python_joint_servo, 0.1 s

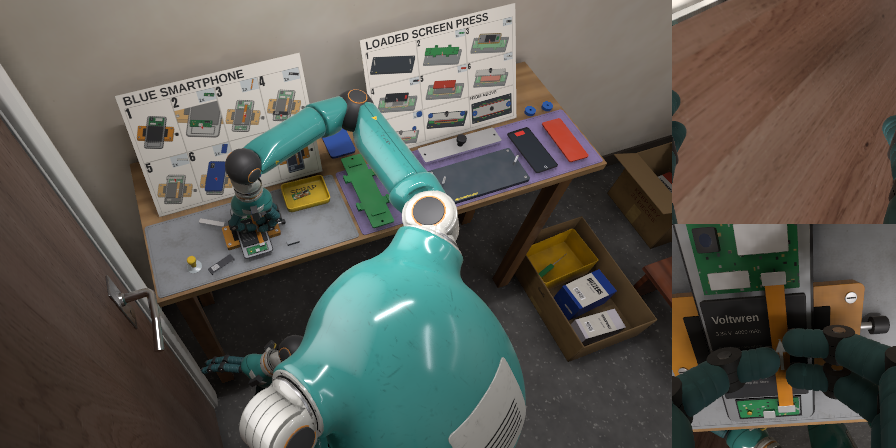R joints 115 54 -65 114 -85 98 28, 452 -73 825, 0 -1 -100, -54 -84 1, 2, tips 0 -11 129, 12 8 130, -12 8 130. L joints 7 2 -35 132 -59 -96 35, 313 204 593, 47 53 -71, -80 -8 -59, 126, tips 0 75 145, 12 -74 147, -12 -74 147. Torso joints 303. Base. Camera -115 340 1903, 34 -42 -84, -77 -63 1
right.servo_j([2.014, 0.951, -1.130, 1.983, -1.476, 1.703, 0.488])
right.gripper.move(0.002)
right.move_thumb(0.000, -0.011, 0.129)
right.move_index(0.012, 0.008, 0.130)
right.move_middle(-0.012, 0.008, 0.130)
left.servo_j([0.127, 0.029, -0.619, 2.300, -1.030, -1.671, 0.609])
left.gripper.move(0.126)
left.move_thumb(0.000, 0.075, 0.145)
left.move_index(0.012, -0.074, 0.147)
left.move_middle(-0.012, -0.074, 0.147)
torso.move(0.303)
base.move(0.000, 0.000, 0.000)

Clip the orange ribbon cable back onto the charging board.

right.servo_j([2.005, 0.949, -1.135, 1.984, -1.486, 1.696, 0.487])
right.gripper.move(0.001)
right.move_index(0.012, 0.007, 0.130)
